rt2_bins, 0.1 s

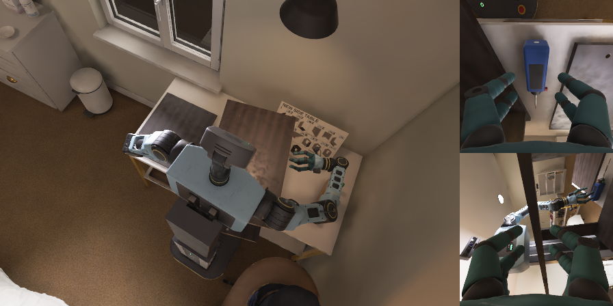R 419 -207 1168, -43 90 1, -12 -5 -99, 40, tips 18 -28 131, 19 28 131, -19 29 131, -19 -28 131. L 236 227 818, 25 2 -97, -9 100 0, 64, tips 18 40 131, 19 -40 131, -19 -40 131, -19 40 131. Base. Camera -253 -136 2448, 38 14 -91, 52 -85 8

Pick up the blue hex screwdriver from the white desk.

0 128 128 128 128 128 128 162 128 128 128 128 128 128 128 128 128 128 128 128 128 128 128 128 128 128 108 128 128 128 128 128 128 128 128 128 128 128 128 128 128 128
